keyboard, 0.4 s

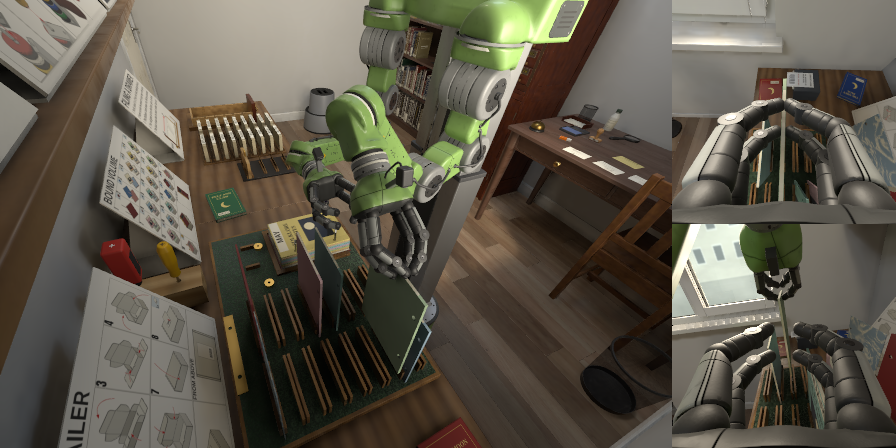R 36 398 481, 40 0 -92, -91 11 -40, 20, tips 19 -18 146, 18 18 146, -18 18 146, -18 -18 146. L 118 353 304, 31 64 -70, -92 0 -40, 0, tips 18 6 146, 18 -7 146, -18 -9 147, -18 8 147. Base. Camera 695, 3 66 75, 100 -5 0

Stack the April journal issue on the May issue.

R> d33 f4 s65 k2 j4
